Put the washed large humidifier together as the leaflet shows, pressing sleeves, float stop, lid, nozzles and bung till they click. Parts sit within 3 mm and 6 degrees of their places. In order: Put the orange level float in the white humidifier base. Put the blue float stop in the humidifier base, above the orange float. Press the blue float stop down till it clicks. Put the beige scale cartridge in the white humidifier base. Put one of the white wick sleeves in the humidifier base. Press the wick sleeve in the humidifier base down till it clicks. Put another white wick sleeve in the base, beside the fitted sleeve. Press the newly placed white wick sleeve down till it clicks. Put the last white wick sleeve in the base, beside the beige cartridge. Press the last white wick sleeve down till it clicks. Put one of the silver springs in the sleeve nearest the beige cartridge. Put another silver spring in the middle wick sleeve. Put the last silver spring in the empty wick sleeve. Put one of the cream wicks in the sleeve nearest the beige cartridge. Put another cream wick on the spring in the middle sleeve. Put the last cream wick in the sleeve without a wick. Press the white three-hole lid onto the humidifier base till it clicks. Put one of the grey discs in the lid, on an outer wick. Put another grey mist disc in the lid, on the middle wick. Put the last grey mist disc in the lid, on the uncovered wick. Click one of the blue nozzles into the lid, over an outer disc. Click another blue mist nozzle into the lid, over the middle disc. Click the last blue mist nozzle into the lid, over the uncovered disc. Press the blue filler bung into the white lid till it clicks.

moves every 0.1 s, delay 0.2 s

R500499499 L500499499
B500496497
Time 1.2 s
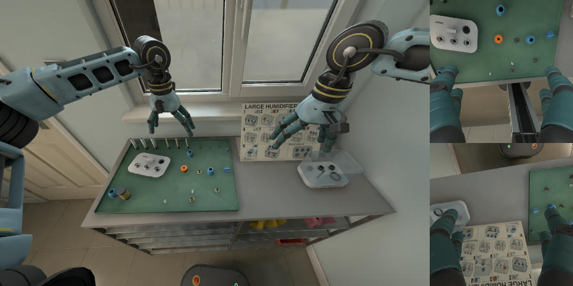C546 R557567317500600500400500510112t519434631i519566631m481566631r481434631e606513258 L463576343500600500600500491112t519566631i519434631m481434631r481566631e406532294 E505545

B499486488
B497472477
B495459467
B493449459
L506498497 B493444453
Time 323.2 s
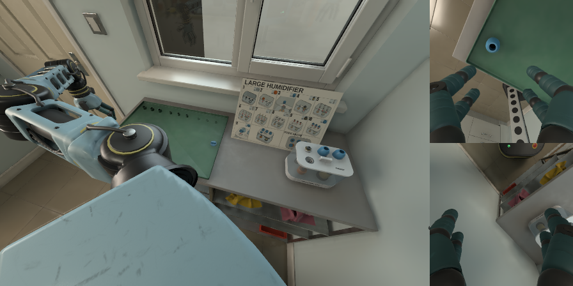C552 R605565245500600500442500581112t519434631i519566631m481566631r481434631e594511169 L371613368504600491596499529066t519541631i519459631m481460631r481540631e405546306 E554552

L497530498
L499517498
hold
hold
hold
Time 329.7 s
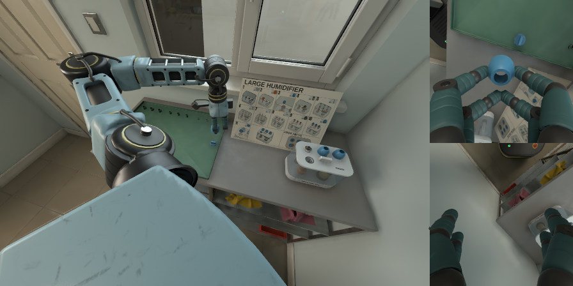C552 R605565245500600500442500581112t519434631i519566631m481566631r481434631e593511169 L507601349508600500494500600027t519521630i519478631m481495626r481505625e425542333 E554552

L571498488501479499500
L570498488501479499500
L570498489501479499500
L570498488501480499500
L570498489501479499500e575509496
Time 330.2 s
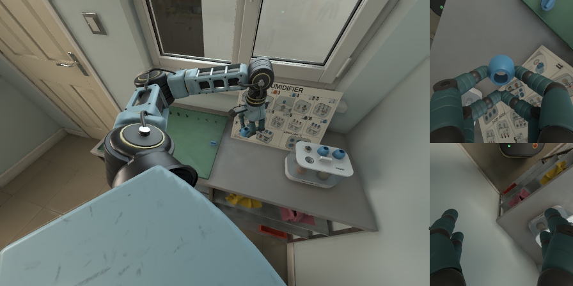C552 R604565245500600500442500581112t519434631i519566631m481566631r481434631e593511169 L537600345507600503465500593027t519521630i519478631m481495626r481505625e454558346 E554552

L570498489501479499500e574504490
L569498489501479499500e571498485
L569499489501480499500
L569499489501480499500
L568499489502480499500
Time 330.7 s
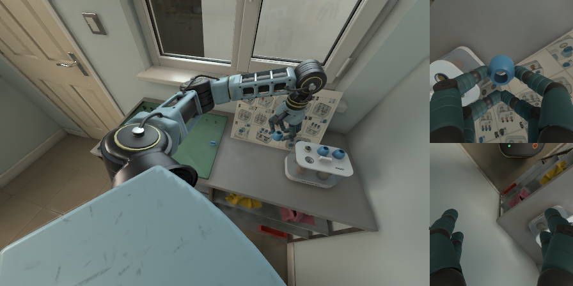C552 R604565245500600500442500581112t519434631i519566631m481566631r481434631e592511169 L566600341505600504438500579027t519521630i519478631m481495626r481505625e485562345 E554552

L562504490502482498500
L553509491502485498500
L535515495501490498500
L519516498
L507512500
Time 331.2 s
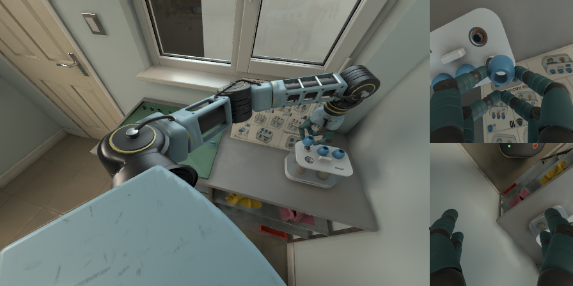C552 R604565244500600500442500581112t519434631i519566631m481566631r481434631e592511169 L592602336503600506420499560027t519521630i519478631m481495626r481505625e512558331 E554552

hold
L499502502
hold
hold
hold
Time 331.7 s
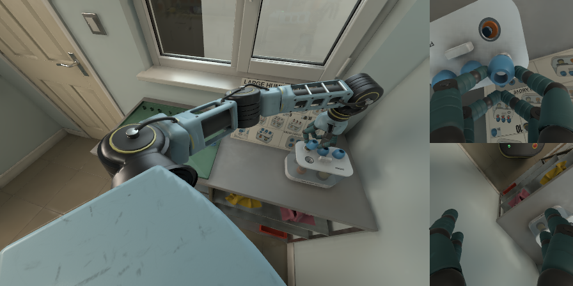C552 R604565244500600500442500581112t519434631i519566631m481566631r481434631e592511169 L596605336505600507419500558027t519521630i519478631m481495626r481505625e517559326 E554552

Lt499475490i501539479m500519488
hold
L497499501
L496499501
hold
hold
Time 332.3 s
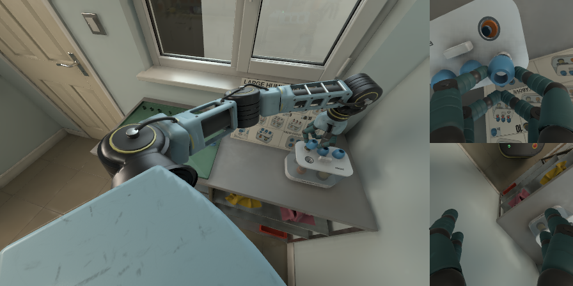C552 R604565244500600500442500581112t519434631i519566631m481566631r481434631e592511169 L596606336505600507419500558027t518521630i519478631m481495626r481505625e517559327 E554552

hold
hold
L499501499t501473488i500542475m500522485r500478485
L498503499t501472487i500543474m500523484r500477484
L498505499
L498506499
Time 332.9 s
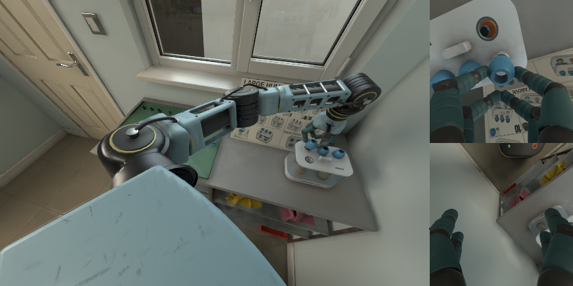C552 R604565244500600500442500581112t519434631i519566631m481566631r481434631e592511169 L595606337505600507419500558027t519521630i519478631m481495626r481505625e516559327 E554552

L498506499
L498507499
L498507500
L499507500
L499507500
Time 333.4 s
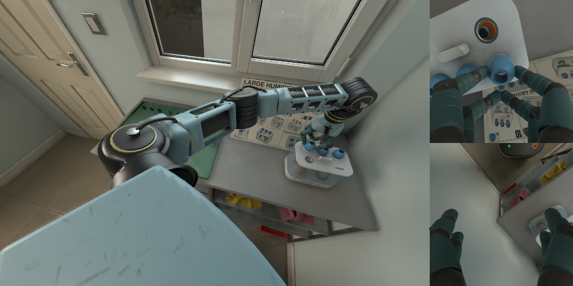C552 R604565244500600500442500581112t519434631i519566631m481566631r481434631e592511169 L595609336505600507419500558027t519521630i519478631m481495626r481505625e516560327 E554552

L499506499
L498506499
L498506500
L498507500
L498508500
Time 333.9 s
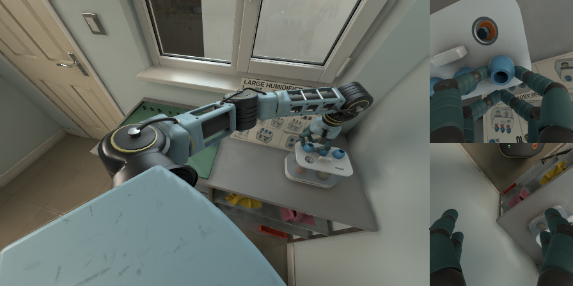C552 R604565244500600500442500581112t519434631i519566631m481566631r481434631e592511169 L595612336505600507419500558027t519521630i519478631m481495626r481505625e516561327 E554552

L498510500
L498512500
L498513499
L498516499
L499500500500500500500
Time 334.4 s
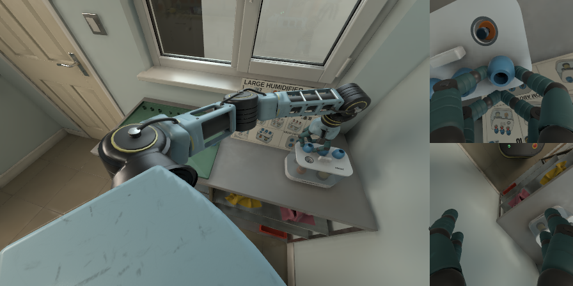C552 R604565245500600500442500581112t519434631i519566631m481566631r481434631e593511169 L596612337505600507419500558027t519521630i519478630m481495626r481505625e516562327 E554552

hold
hold
hold
hold
hold
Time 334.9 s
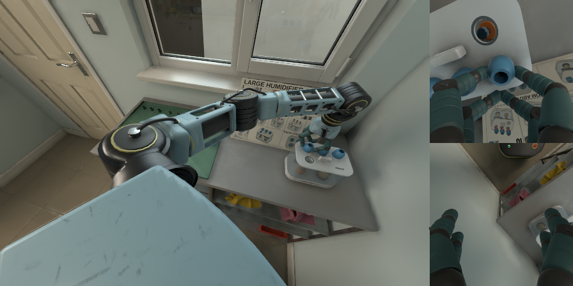C552 R604565245500600500442500581112t519434631i519566631m481566631r481434631e592511169 L595612337505600506418501558027t519521630i519478630m481495626r481505625e516561327 E554552

L498500499t500481493i500530487m500516491r500484491
L498498499t500495499i500508498m500504498r500496498
Lt500501500i500498500m500499500r500501500
L498497499t500503500i500497500m500497500r500503500
Lt500506500i500494500m500491501r500509501
L498495499t500510500i500491500m500482503r500518503
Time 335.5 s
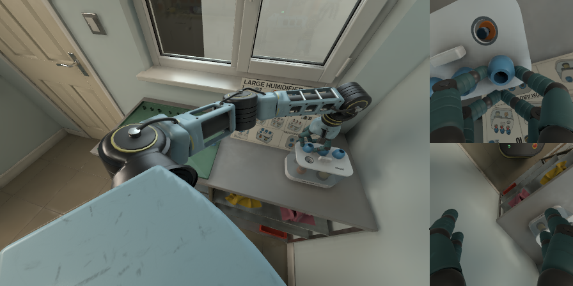C552 R604565244500600500442500581112t519434631i519566631m481566631r481434631e592511169 L595612337505600506419501558030t519523630i519476631m481493626r481506626e516562327 E554552

L498486500t500507501i500494500m500482504r500519504
L497476500t499502501i500498500m500485503r500515503
L490467502501502500500m500491502r500509502
L479467505502505499500r500505501
L462475510504510498500m500497501r500503501
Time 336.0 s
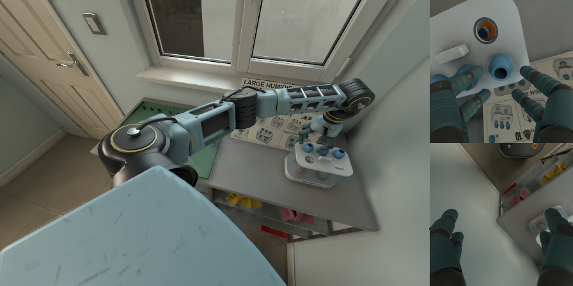C552 R604565244500600500442500581112t519434631i519566631m481566631r481434631e592511169 L595608337505600506419501558047t519532631i519468631m481475630r481525630e515560328 E554552

L447485513505515496500
L437493516505519495500
L432498517505520495500r500501500
L431499517505521495500
L431499516505521495500
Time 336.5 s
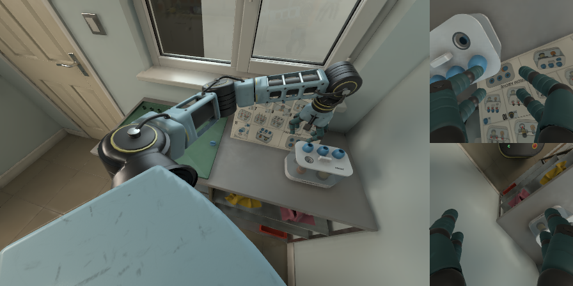C552 R604565244499600500442500581112t519434631i519566631m481566631r481434631e592511169 L580598341511599511428500569046t518531631i519469631m481470631r481530631e499560340 E554552

L431499516505521494500
L430499516504520494500
L430499516503520494500
L430499516503521494500
L430499516503521493500
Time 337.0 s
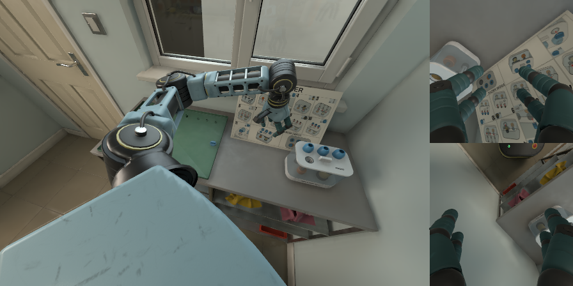C552 R604565244499600500442500581112t519434631i519566631m481566631r481434631e593511169 L553598348525596514451500587045t518531631i519469631m481469631r481531631e464560347 E554552

L430499516502521493500
L430498516502521492500
L430498517501521492500
L430498518501520492500e449465448
L430499518500520491500e459478451
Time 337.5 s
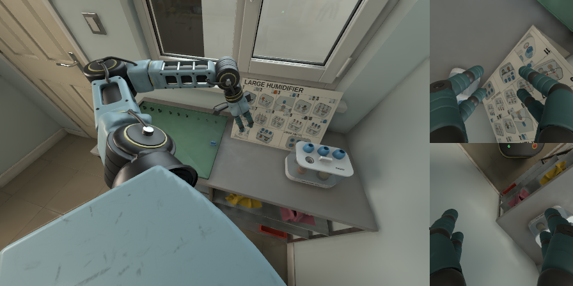C552 R605565245499600500442500581112t519434631i519566631m481566631r481434631e593511169 L525598355538592508479500598045t518530631i519469631m481469631r481531631e429545336 E554552

L430503518500520491500e469490458
L433510518500520491500e477501468
L442522516500518493500
L456534513500514494500
L477548507500509497500
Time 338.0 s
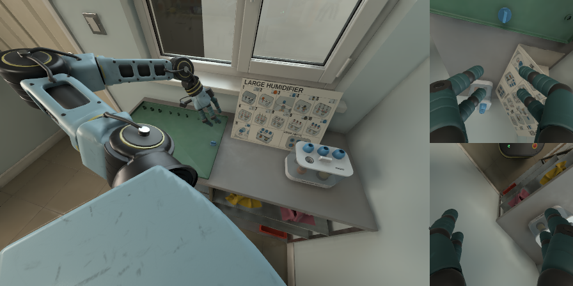C552 R605565245500600500442500581112t519434631i519566631m481566631r481434631e593511169 L497599362550587496508500600045t518530631i519469631m481469631r481531631e412535317 E554552

L497556502
L512556497
L520549494
L519537494
L515525495
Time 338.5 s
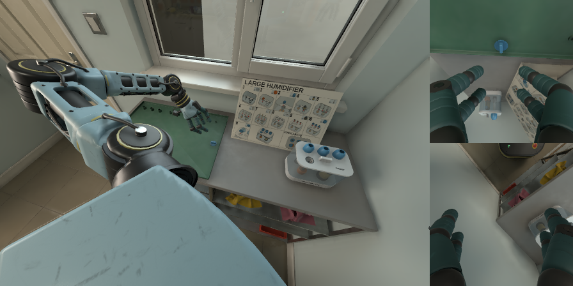C552 R605565245500600500442500581112t519434631i519566631m481566631r481434631e593511169 L488618366554583488522500598045t518530631i519469631m481469631r481531631e413540319 E554552

L509514496
hold
L501501498500500500500
hold
hold
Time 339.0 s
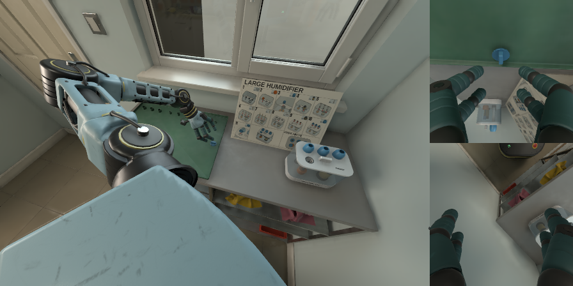C552 R605565245500600500442500581112t519434631i519566631m481566631r481434631e593511169 L494629364553584489521500598045t518530631i519469631m481469631r481531631e417542325 E554552

hold
hold
hold
L501499498
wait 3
L500499498
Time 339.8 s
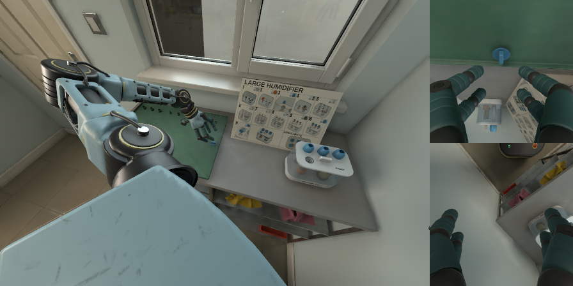C552 R605565245500600500442500581112t519434631i519566631m481566631r481434631e593511169 L494628364553584488521500598045t518530631i519469631m481469631r481531631e417542325 E554552

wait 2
L503502498t500495500i500505500m500505500r500495500
L507505497
L510508496500499500500t500495500m500505500r500495500
L511509496t500495500i500505500m500505500r500495500
L511509496t500495500m500506500r500495500
L510509496t500495500i500505500m500506500r500495500
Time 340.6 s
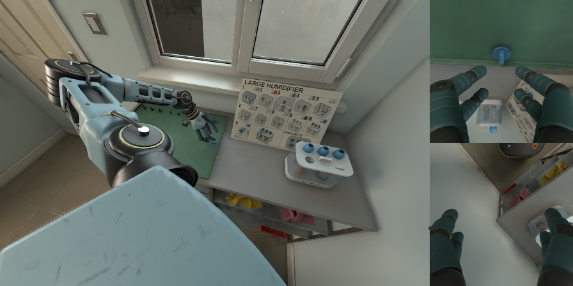C552 R605565245500600500442500581112t519434631i519566631m481566631r481434631e593511169 L496630364553584488521500598037t518526631i519473631m481474631r481527631e418543327 E554552

L509512497500499500500t500495500i500504500m500506500r500495500
L507514497t500495500i500504500m500506500r500495500
L505514498t500495500i500504500m500506500r500495500
L502512498t500495500i500504500m500506500r500495500
L501508499t500495500i500504500m500506500r500495500
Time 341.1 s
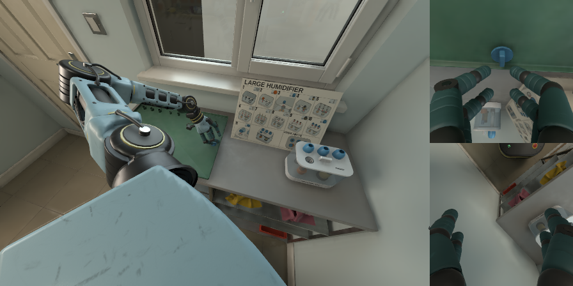C552 R605565245500600500442500581112t519434631i519566631m481566631r481434631e593511169 L500635363554584489520500598023t518518631i519479631m481482631r481520631e421545330 E554552

L500505499t500495500i500504500m500506500r500495500
Lt500495500i500504500m500506500r500495500
L499501499t500495500i500504500m500506500r500495500
Lt500495500i500504500m500506500r500495500
Lt500495500i500504500r500495500
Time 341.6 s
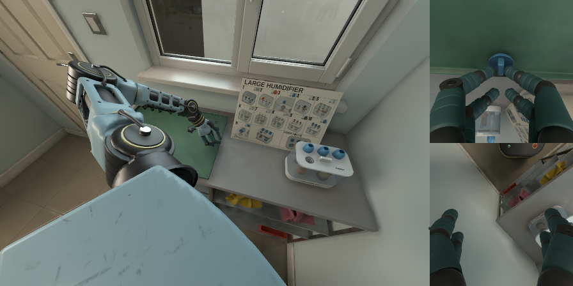C552 R605565245500600500442500581112t519434631i519566631m481566631r481434631e593511169 L501639362554584489520500598009t518510631i519485631m481490631r481513631e423546331 E554552

Lt501500500i500499500r500495500
Lt500495497i500507497m500508496r500493497
Lt500486492i500522489m500521487r500480488
Lt500478487i500533480m500532477r500469478
L500494499t500477486i500536477m500534474r500467476
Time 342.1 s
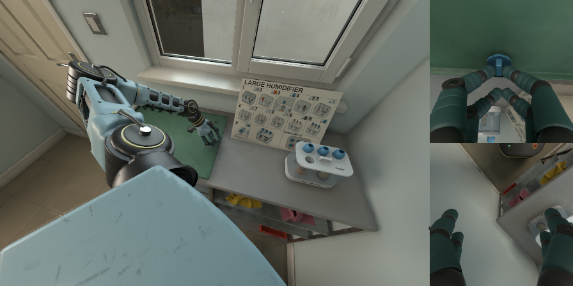C552 R605565245500600500442500581112t519434631i519566631m481566631r481434631e593511169 L500639363554584489520500598005t519507631i519486631m481495632r481508632e423546331 E554552

L500484498
L497471499e487494488
L491460500
L485450502
L479442502500500500500
